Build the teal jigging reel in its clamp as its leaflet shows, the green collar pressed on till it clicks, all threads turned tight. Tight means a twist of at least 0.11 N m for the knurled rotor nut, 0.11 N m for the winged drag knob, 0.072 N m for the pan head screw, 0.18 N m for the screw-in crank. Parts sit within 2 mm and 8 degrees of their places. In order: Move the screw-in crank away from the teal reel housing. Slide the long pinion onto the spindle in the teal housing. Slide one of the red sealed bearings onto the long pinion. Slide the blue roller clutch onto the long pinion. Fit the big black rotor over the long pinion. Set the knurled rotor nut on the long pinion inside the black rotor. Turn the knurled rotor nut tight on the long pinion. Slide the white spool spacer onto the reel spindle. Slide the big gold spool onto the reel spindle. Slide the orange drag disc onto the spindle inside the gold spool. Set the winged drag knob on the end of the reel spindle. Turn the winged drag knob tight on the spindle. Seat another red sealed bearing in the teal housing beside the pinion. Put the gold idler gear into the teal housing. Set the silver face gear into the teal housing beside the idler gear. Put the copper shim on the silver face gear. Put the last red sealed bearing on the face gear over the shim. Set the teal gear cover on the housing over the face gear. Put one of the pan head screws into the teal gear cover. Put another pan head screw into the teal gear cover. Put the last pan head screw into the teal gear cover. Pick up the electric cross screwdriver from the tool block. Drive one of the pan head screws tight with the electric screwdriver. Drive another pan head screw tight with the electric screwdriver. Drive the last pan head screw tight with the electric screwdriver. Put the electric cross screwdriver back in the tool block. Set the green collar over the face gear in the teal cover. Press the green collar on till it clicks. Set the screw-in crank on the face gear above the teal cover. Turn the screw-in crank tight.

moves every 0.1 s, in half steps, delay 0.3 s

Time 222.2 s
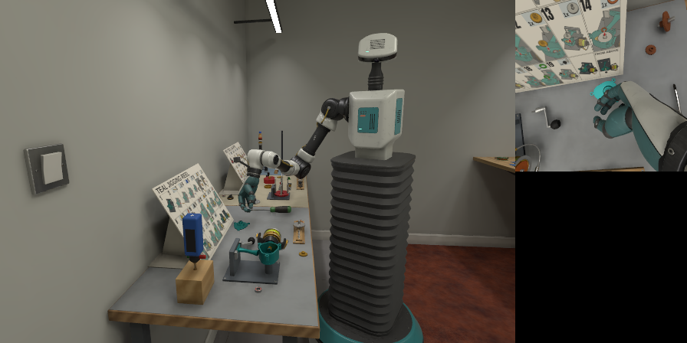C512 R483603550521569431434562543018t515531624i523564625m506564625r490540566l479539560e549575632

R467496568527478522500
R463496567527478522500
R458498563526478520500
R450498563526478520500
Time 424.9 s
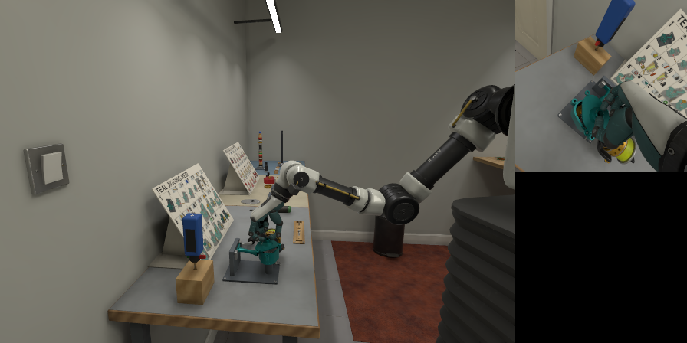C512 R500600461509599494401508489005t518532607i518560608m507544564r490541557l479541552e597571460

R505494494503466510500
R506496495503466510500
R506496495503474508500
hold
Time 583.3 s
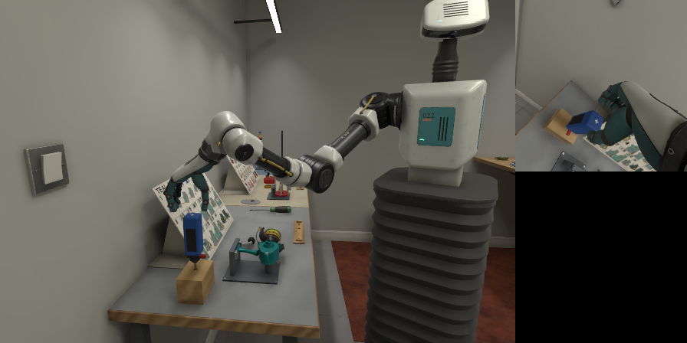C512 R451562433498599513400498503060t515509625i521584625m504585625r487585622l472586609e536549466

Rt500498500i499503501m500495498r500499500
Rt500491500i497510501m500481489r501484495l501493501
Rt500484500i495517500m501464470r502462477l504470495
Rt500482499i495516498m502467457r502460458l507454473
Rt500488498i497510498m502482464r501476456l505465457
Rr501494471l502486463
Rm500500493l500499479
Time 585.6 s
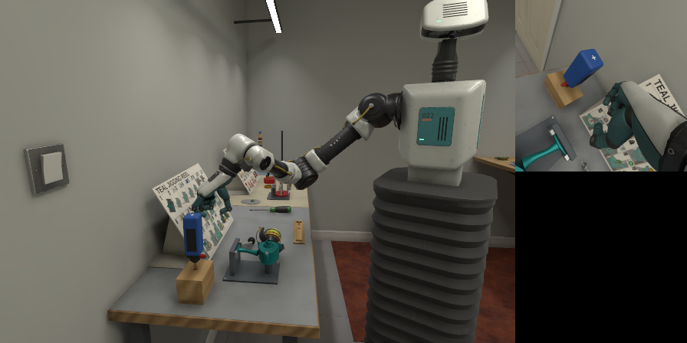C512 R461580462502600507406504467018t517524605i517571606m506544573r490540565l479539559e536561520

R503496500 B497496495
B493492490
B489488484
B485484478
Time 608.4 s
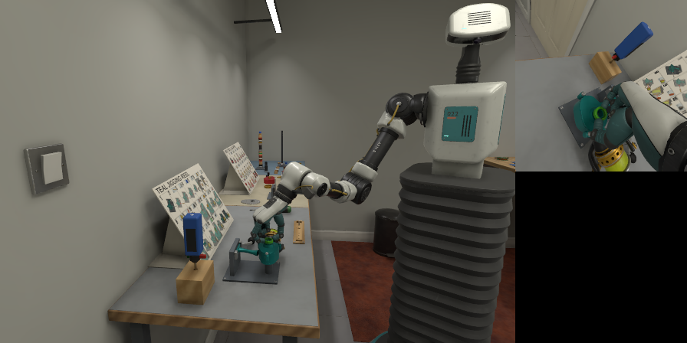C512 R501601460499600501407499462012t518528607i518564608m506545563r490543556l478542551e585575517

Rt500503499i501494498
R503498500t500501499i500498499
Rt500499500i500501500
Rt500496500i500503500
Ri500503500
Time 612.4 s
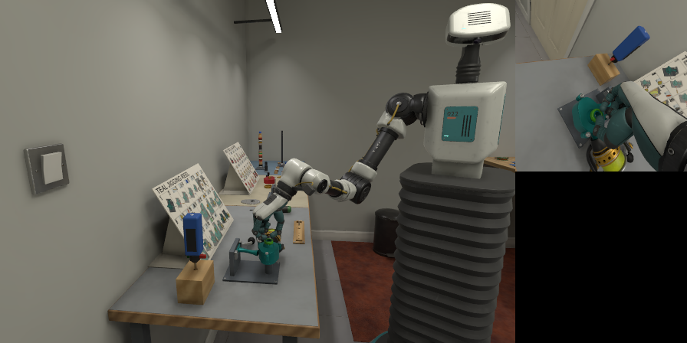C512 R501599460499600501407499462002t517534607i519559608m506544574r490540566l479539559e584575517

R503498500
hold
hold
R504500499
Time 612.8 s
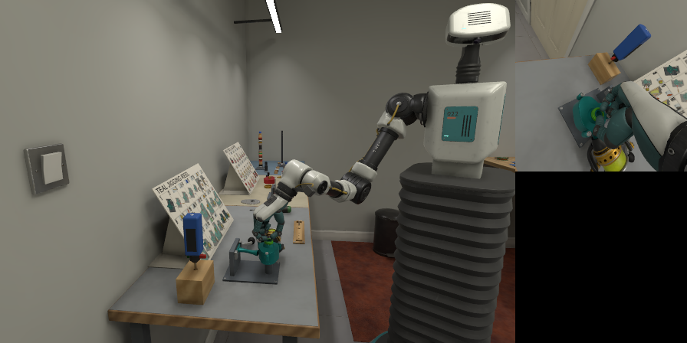C512 R502600460499600501407499462002t517534607i519559608m506544574r490540566l479539559e584575518

R504504499
R503506500
R503508500i499501500
hold
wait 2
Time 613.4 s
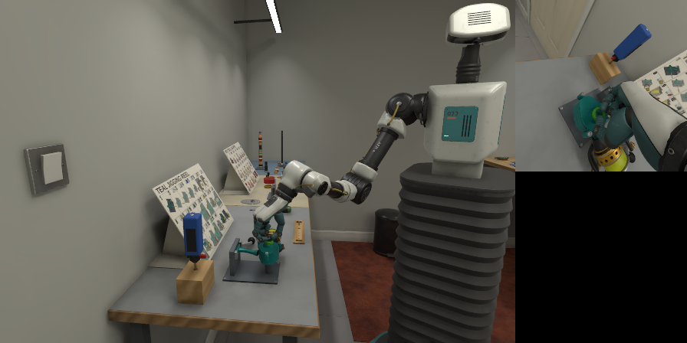C512 R502600460498600500407499462002t517534606i519559608m506544574r490540566l479539559e584575518

R503510500
R503516500
R503520500t501500501i500502502
R503524500i499502502
R503526500
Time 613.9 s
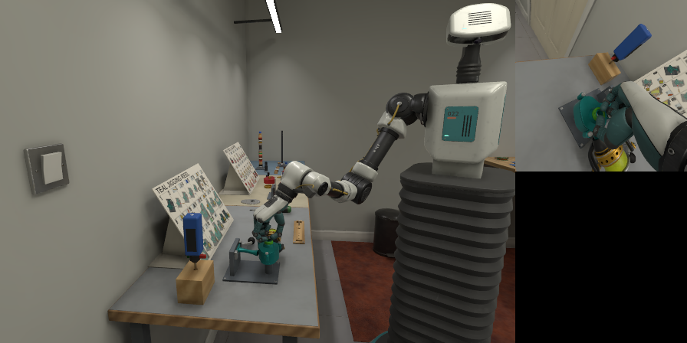C512 R502600460498600500407498462002t517534606i518559607m507544574r490540566l479539559e585575518

R503530500
R503532500
Rt501503500i500498500m500500499r500500499l500500499
Rt501506498i501495498m500500497r500500497l500500498
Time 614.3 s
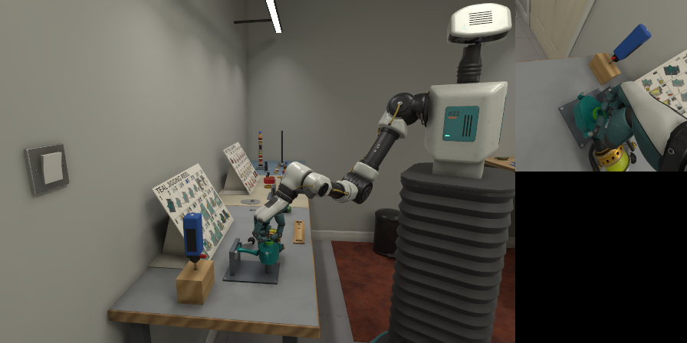C512 R502601460497600500407497462002t517534605i518559606m507544574r490540566l479539559e585575518

Rt501510497i501491497l501500497
Rt501509498i501491498m500500497r500500497
R508518501m500500497r500500497l501501497
R512506503t500502500i500496501m500500497r500500497
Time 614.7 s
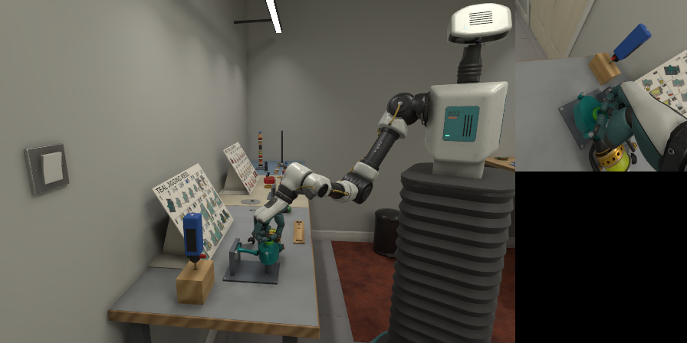C512 R501601460497600499407497462000t518540602i519557603m507544572r490540564l479539557e585575518

R512496503t500500501i500497502m500500497r500500497l500500498
R511486501t500491504i499505505m500500502r500500502l500500502
R507482502i499507505r500500503
Rt500494502i499508504l500500502
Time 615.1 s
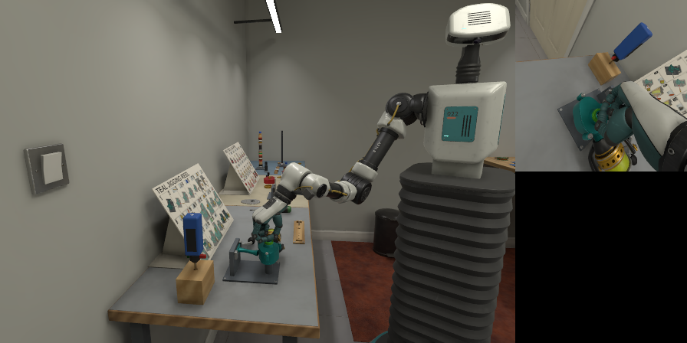C512 R501601460498600500407499463000t518543603i519554604m507544568r490540560l479540554e584575518

R503490500i499502501m500500504r500500502l500500502
Ri500499499r500500502
Rr500500502l500500502
Rr500500502l500500502
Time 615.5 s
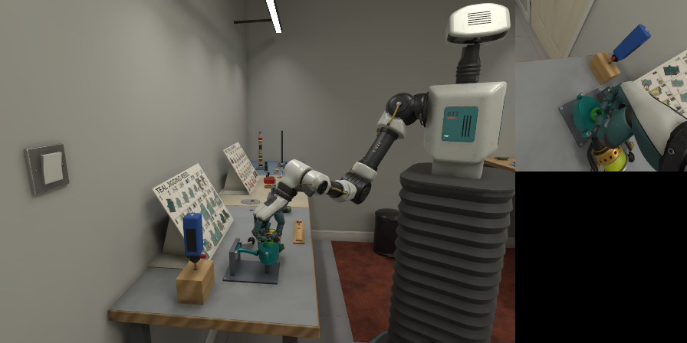C512 R502599460499600501407499462003t518534606i518562609m507544572r490540563l479540557e584575518

hold
R502496499
hold
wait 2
Rt499491501i499508500
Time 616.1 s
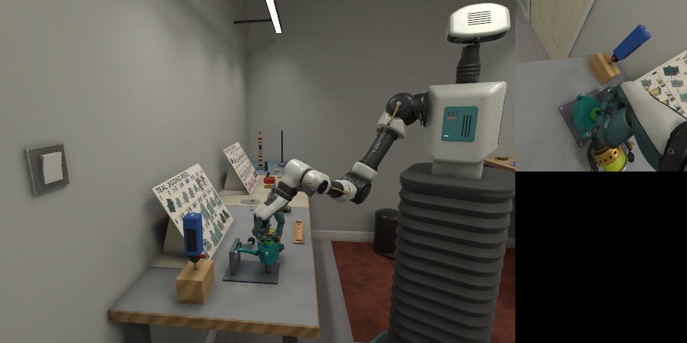C512 R502599460499600501407499462003t518534606i518560608m507544574r490540566l478540559e584575517

Rt499490501i499509500
hold
Rt500497500
R503498500
R503504500
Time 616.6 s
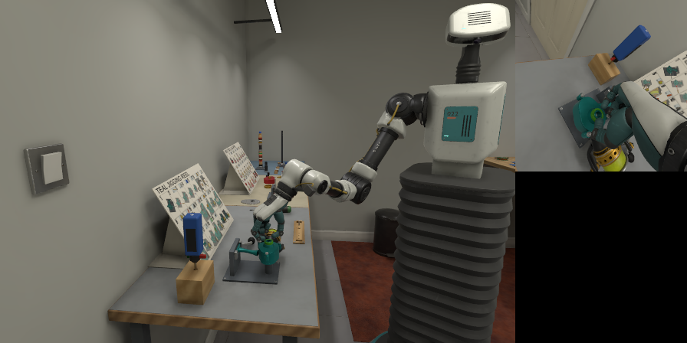C512 R502599460499600501407499462015t517526607i517568608m507544574r490540566l478540559e584575517

R503512500
R503516500
R503514500
R503506500
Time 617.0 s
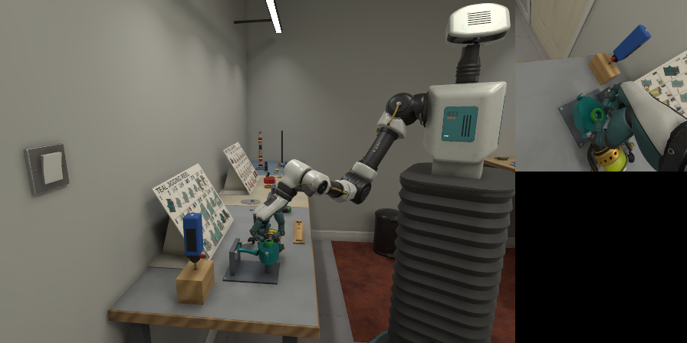C512 R502600460499600501407499462017t517524607i517569608m507544574r490540566l478540559e584575517

R503500500
hold
Rt500505500i500495500
hold
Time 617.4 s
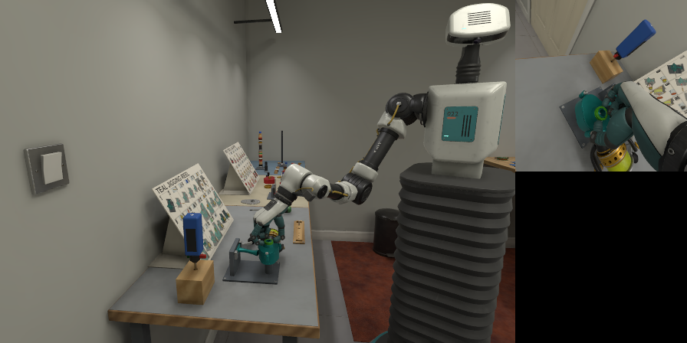C512 R502603460499600501407499462017t517524607i517569608m507544574r490540566l478540559e585576517

Ri500495500
Rt500499499i500498499
Rt500502498i501496498m500500499r500500498l500500499
Rm500500497r500500497l500500498
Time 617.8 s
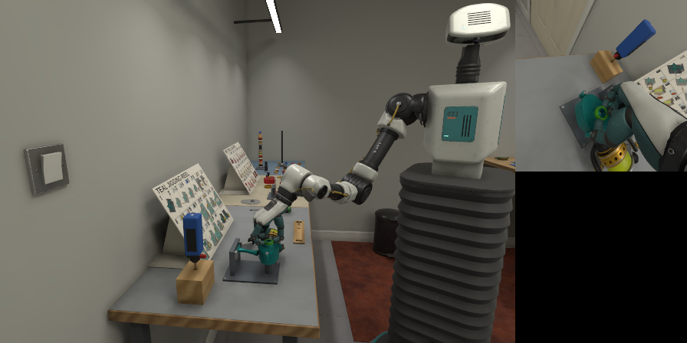C512 R501603460499600501407499462013t517527607i517566608m507544574r490540566l478540559e585576517

Rt500504499i501495498
R503496500i501494498m500500497r500501498l501500498
Rt500505498m500500497r500501498l501500498
Rt500506498i501493498m500500497r500501498l500501498
Ri501493497r500500497l500501498
Rt500507498i501492497m500500498r499501498l500501498
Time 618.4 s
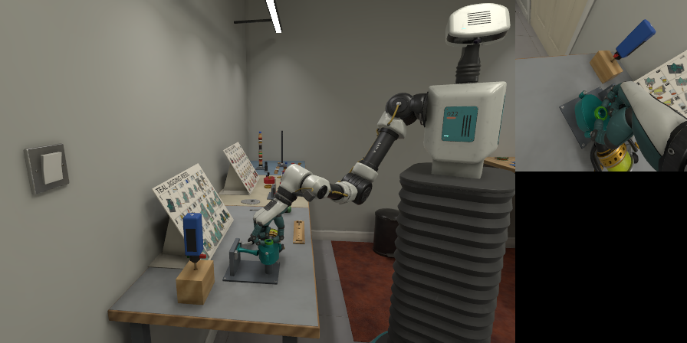C512 R501603460499600501407499462013t517527607i517566608m507544570r490541562l479540557e585576517

R503494500t501508497m500500498r499501498l500500498
R503492500i502491496r500501498
R503490500
Rt501510496i502490495m500501498r500501498l500501499
Rt501511496i502488495l500501499
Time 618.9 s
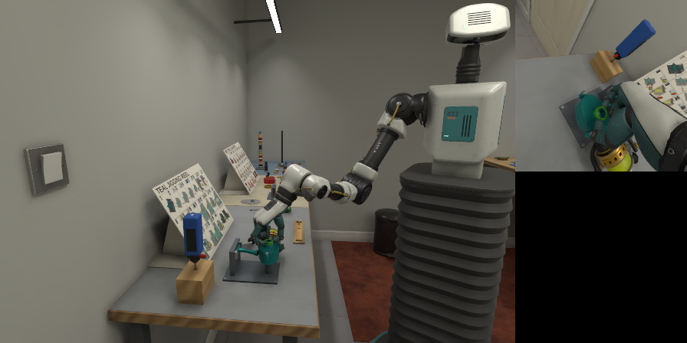C512 R501603460499600501407500462012t517527607i517566608m507544566r490542559l478541554e585576517

hold
Rt501512495i502488494m500500498r500500499l501500499
hold
R503496500
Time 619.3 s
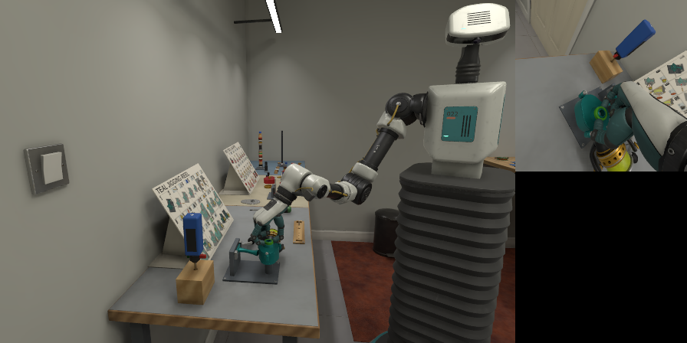C512 R501602460499600501407499462013t517528607i518566609m507545564r490543557l478541552e585576518

R503498500t501508496i502492496
Rt500502499i500498499m500500501
Rt500498500i500502500
Rt499496501i499504500
Rt499495501i499505500
Rt500498500m500500501r500500502l500499501
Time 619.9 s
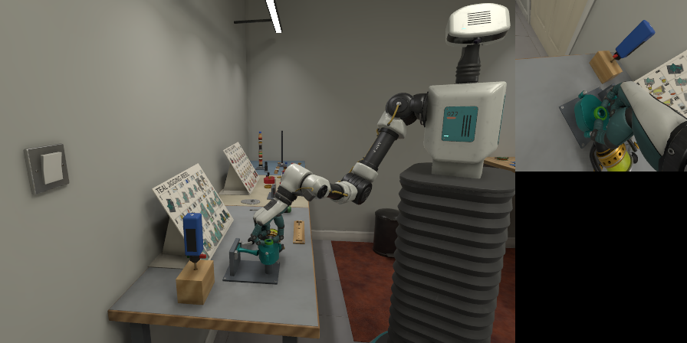C512 R501602460499600501407499462013t518527607i518566609m507545563r490542557l479541552e585576518

Rt500500499m500499505r500499504l501498503
Ri500500499m500500506l500498505
R503494500m500500506r500497504
R503484500t500500499m499500505r500498504l500499503
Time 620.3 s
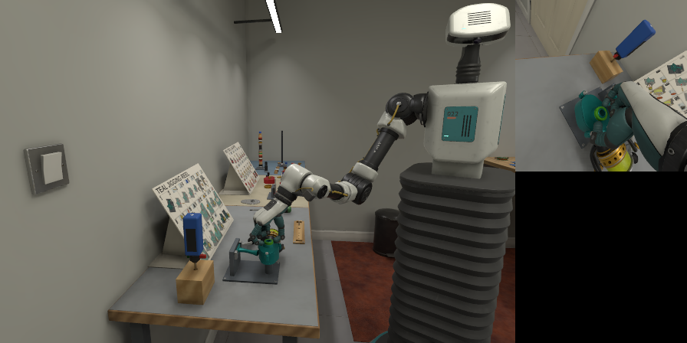C512 R501603460499600501407499462020t517523608i517571609m507545565r490542558l478541552e585576517

R503472500m499499504
R503460500r500500502l501500502
R503456500m500500501r500500502
R503456500
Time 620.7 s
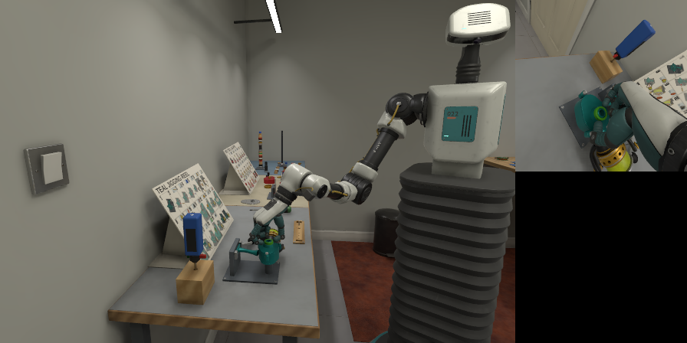C512 R501601460499600501407499462018t517524607i517570608m506544572r490539563l478539557e584575517

R503464500r500501501l500500501
R503476500
hold
hold
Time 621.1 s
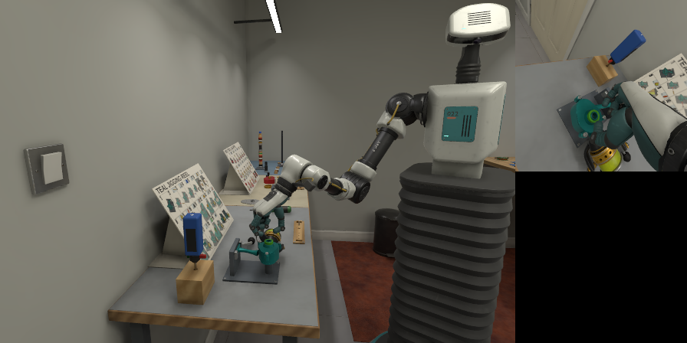C512 R501594460499600501407499462018t517524606i517570608m506544574r490539566l479539559e582574517

hold
Rt500499502i500502503m500500502
Rt501493511i500510513m499502516
Rt502480517i501524517m499516537
Rt499470513i503526511m500548545
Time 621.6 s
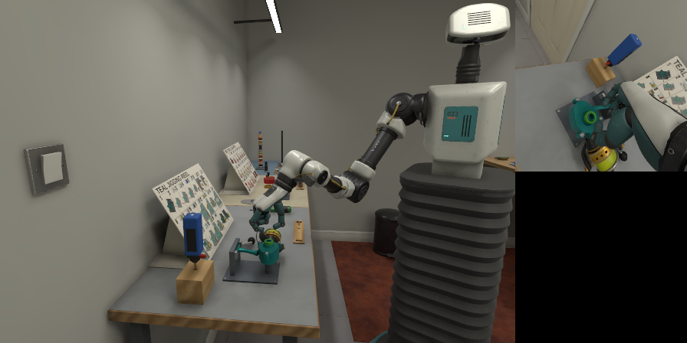C512 R501592460499600501407499462019t517523607i517571609m506544574r490540566l479539560e582574517

Rt498474505i506521502m501557531
Rt498486500i504508500m501539511
Rt498494499i504505499m501520501
hold
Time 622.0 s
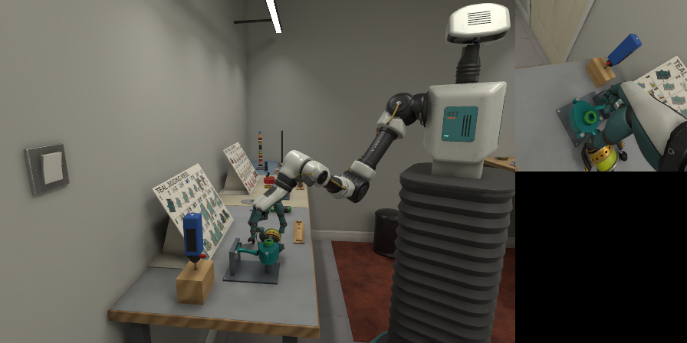C512 R501592460499600501407499462084t517494624i520601625m505586624r490540566l479539560e582574517

hold
R482496532501508502500t500514501i500487501m500489500
R460496566501516502500t500517502i500484502
R446496587503520500500t500514501i500486501m500489500
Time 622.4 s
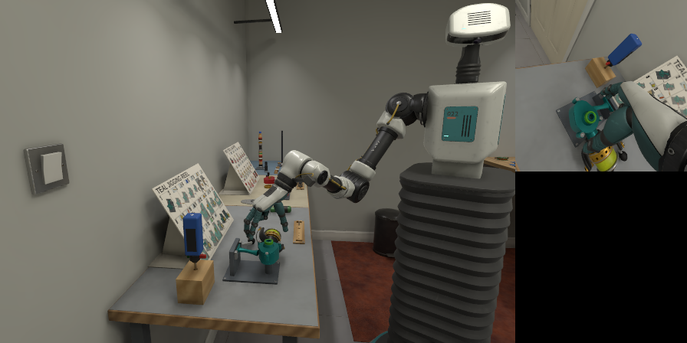C512 R501592460499600501407499462096t515488623i524606624m506606626r490540566l479539560e582574517

R446498587500520500500t500512500i500489500m500489500
R449504585501520502500t500511500i500490500m500488500
R451514583501520502500t500512500i500490500m500488500
R453526579500520503500t500510500i500489500m500488500
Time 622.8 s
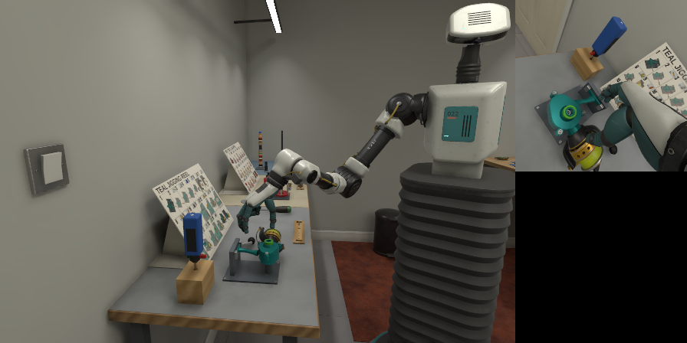C512 R492592475499600502404500474067t515507625i524587626m506591626r490540566l479539560e576570528

R454538578500520503500t500509500i500489500m500488500
R458550570497520502500t500503499i500497499m500497499
R464556561495520504500t502519496i499490498m500490497r500500498l500501498
R474548545496516505500t500504499i500496499m500497499r499500500l500501500
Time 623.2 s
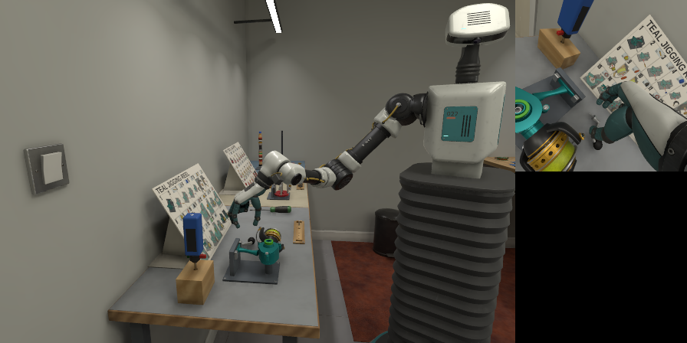C512 R482598491498600502401499487038t515520625i524573626m506574626r490540566l479539560e572566538

R486534531498510504500t501517496i499490498m500490498r500500499l500500499
R495514514t499493502i501503501m500501502r500500501l500500501
hold
hold
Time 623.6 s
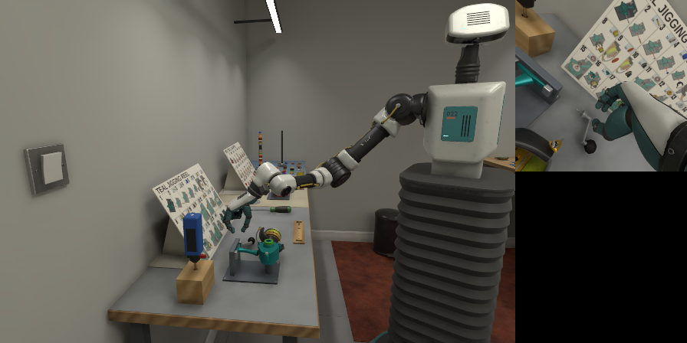C512 R476608500497600500400497498019t516532622i523565624m506567624r490540565l478539559e573565541

R502496499
hold
hold
R495524491
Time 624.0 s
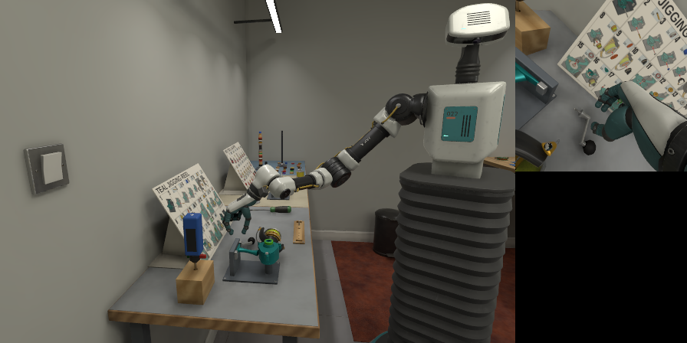C512 R475609501496600500400496498029t515525625i524569625m506569626r490540566l478539559e573565542

R491548485
R491554485
R495540491
R500530497
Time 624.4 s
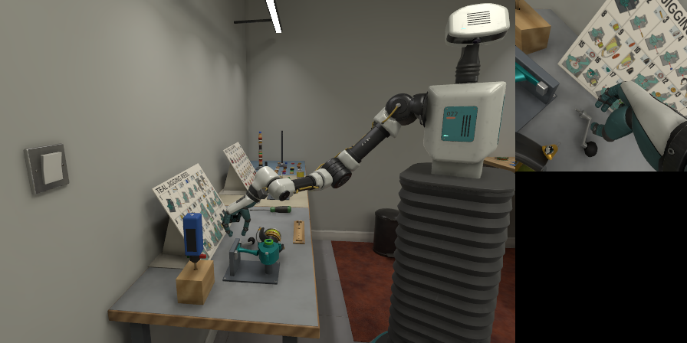C512 R474613500497600500400496498030t515525625i524569625m506569626r490540566l478539559e573566537

R503522500
R503514500
R503506500
R503500500
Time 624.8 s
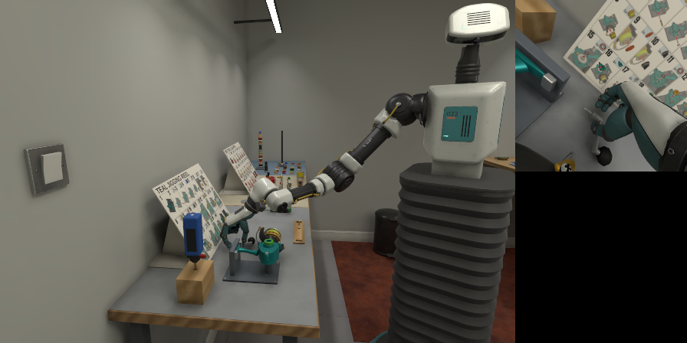C512 R473621498496600500400496498030t515525625i524569625m506569626r490540566l478539559e574568532

hold
hold
Rt500507500i500495500m500494500
hold
Ri500495500m500494500
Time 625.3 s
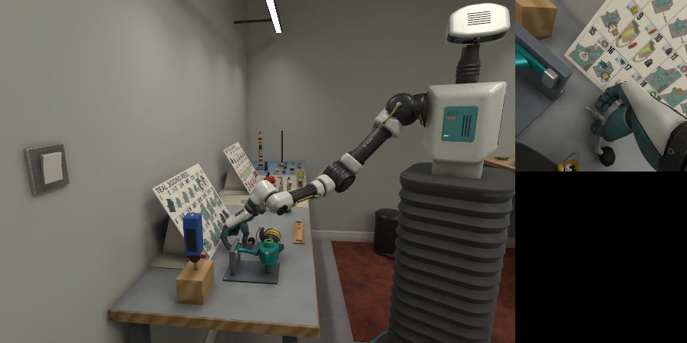C512 R473622498496600500400496498030t515525625i524569625m506569626r490540566l478539559e574568532

Rt500506500i500495500m500494500
Rt500506500i500495500m500494500
Rt500507499i500494500m500494499
Rt501508499i500494500m500494499
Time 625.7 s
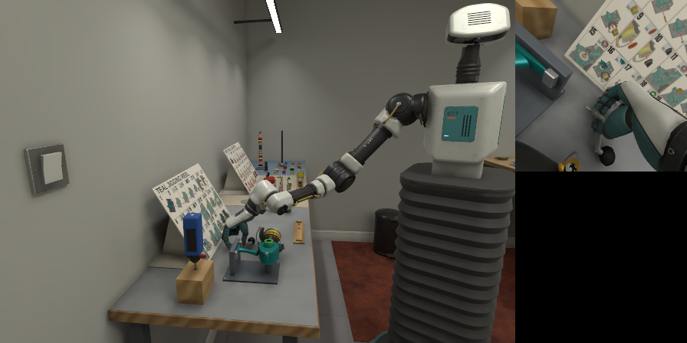C512 R473622498496600500400496498018t515529625i524563626m506561626r490540566l478539559e574568532

Rt501510497i499497499m500496498
Rt502521493i498492497m499492496r500500498l501500498
Rt504532487i497487494m499487493r500500497
Rt504533485i497485493m499486492r500500497l501500497
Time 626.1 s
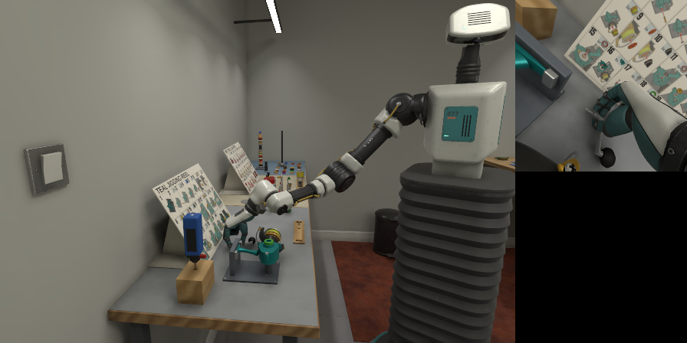C512 R473622498496600500400496498012t515531625i524559626m506557626r490540566l478539559e574568532

Rt504533485i497484493m499485492r500500497
Rr500500497l501500498
Rr500500497l500500498
Rr500500497l500500498
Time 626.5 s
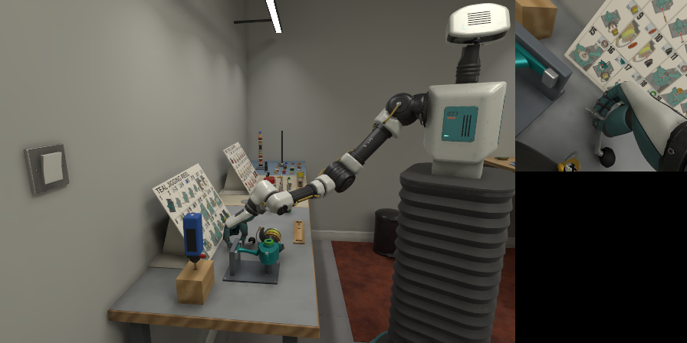C512 R473622498496600500400496498009t514534625i524559625m505557625r490540562l479539556e574568532

R503498500
R503484500r500501497l500501498
R503468500
R500454500t504529488i497485495m501487494l500501498
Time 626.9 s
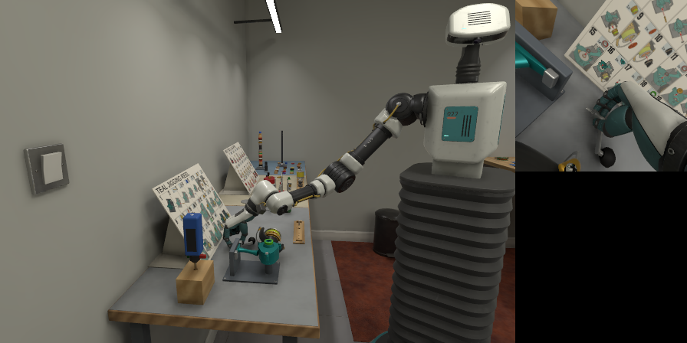C512 R473622498496600500400496498009t514534625i524559625m504557625r490540559l479540554e574568532

R503450500t503524491i498488496m501489495r499501499
R503454500502500499500l500501499
R503462500r500502499
R503476498t503524491
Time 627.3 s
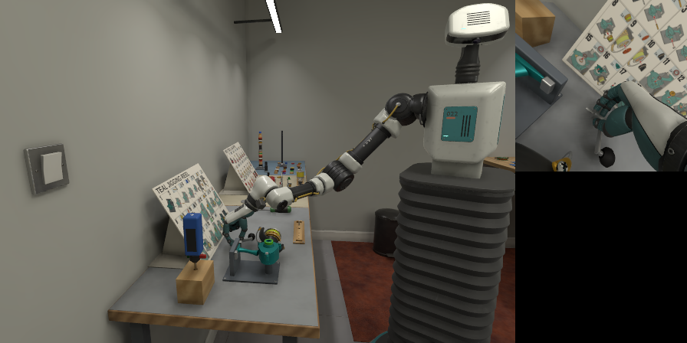C512 R473615498496600500400496498010t514534625i524560626m506557626r490541557l478541552e573567535

hold
hold
hold
R505488494510494510500
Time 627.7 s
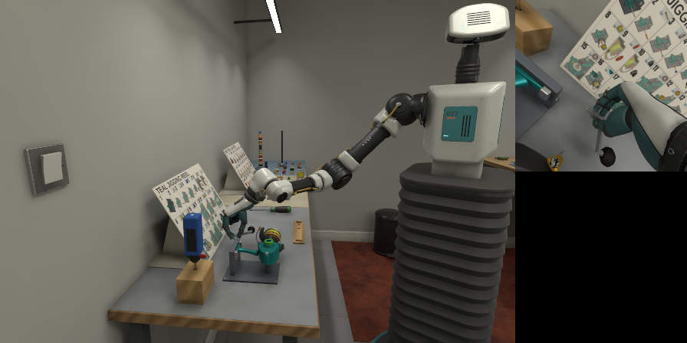C512 R473611498497600500400497498010t514533625i524559626m506557626r490543556l478542551e572566536

R511480484522486519500
R514478476528482524500
R516478478530482525500
R516478478528482524500
R517476479528480524500
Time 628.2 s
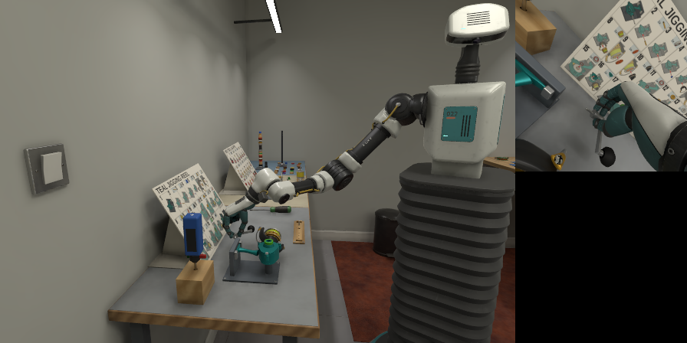C512 R474609497489599509401489492010t514533625i524559626m506557626r490543556l478542551e575568534

R519474478528482524500
R520476477530482525500t503525490i497487495
R522476476530482525500t504528488i497485494m499487493
R522476476530482525500t504531486i497484493m499485492
